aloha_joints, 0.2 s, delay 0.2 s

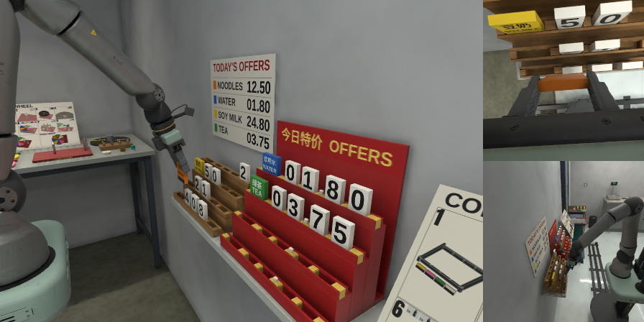R joints -28 7 -8 125 -11 29 28, 468 133 145, 34 1 -94, 1 -100 -1, 57. Torso joints 504. Base. Camera 184 -683 408, 50 82 -28, 85 -52 0
[-0.487, 0.120, -0.138, 2.184, -0.190, 0.515, 0.494, 0.52, 0.504, 0.000, 0.000, 0.000]

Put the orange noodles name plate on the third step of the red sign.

[-0.318, 0.030, -0.212, 2.257, -0.048, 0.509, 0.138, 0.44, 0.504, 0.000, 0.000, 0.000]
